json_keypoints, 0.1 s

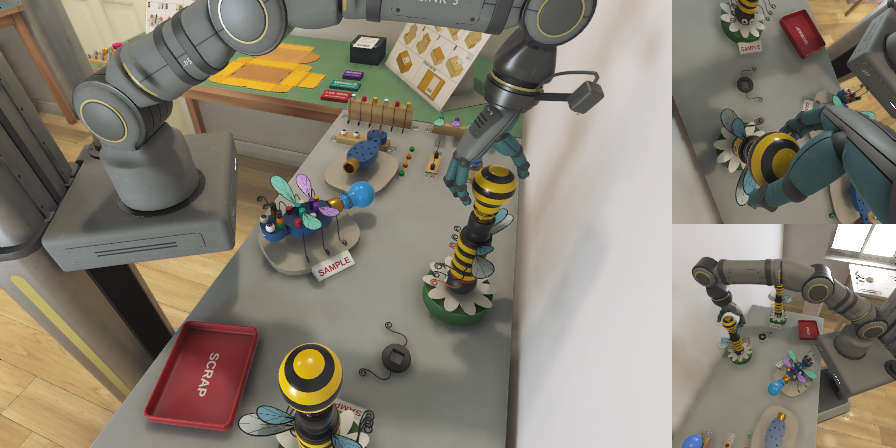R 558 -194 269, 47 -5 -88, -88 10 -47, 66, tips 13 0 105, 20 79 105, 6 78 105. Base. Camera 284 -567 594, 11 71 -70, 99 -16 -2
{"arm": {"points": [502.4, -188.9, 374.6, 596.3, -198.7, 288.9, 520.5, -190.3, 248.4], "thumb": [12.9, -0.4, 104.5], "index": [20.0, 78.7, 105.2], "middle": [5.7, 78.2, 105.3]}, "base": [0.0, 0.0, 0.000]}

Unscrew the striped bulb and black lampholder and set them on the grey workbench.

{"arm": {"points": [502.4, -188.8, 375.7, 592.6, -198.1, 288.0, 524.3, -190.6, 251.5], "thumb": [12.9, 5.1, 104.5], "index": [20.0, 72.7, 105.2], "middle": [5.7, 72.7, 105.3]}, "base": [-0.1, 0.0, 0.000]}
